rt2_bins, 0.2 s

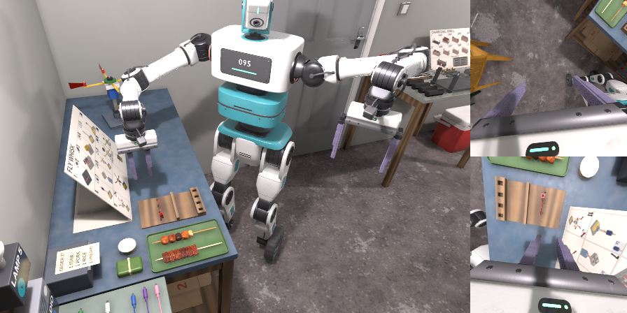R 538 -199 125, -1 0 -100, 74 -68 -1, 40. L 351 472 325, 0 0 -100, 0 -100 0, 128. Base. Camera 1170 453 871, -72 -33 -60, -45 89 5

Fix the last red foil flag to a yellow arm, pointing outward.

0 143 161 116 127 127 125 181 128 128 128 128 128 128 0 128 128 128
